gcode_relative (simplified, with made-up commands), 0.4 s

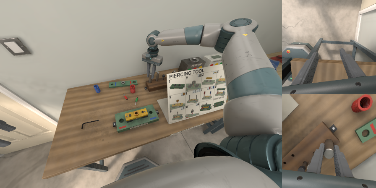R 659 -263 960, 0 0 -100, 77 64 0, 25. L 421 481 990, 0 0 -100, 98 21 0, 60. Base. Head -17 48. Camera 130 -22 1408, 63 -20 -75, -30 -96 0

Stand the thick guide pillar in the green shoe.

T1 G91 G1 X0.0 Y-0.1 Z29.7 A0.0 B0.0 C0.0 S0.0
T2 G91 G1 X0.3 Y-0.4 Z0.0
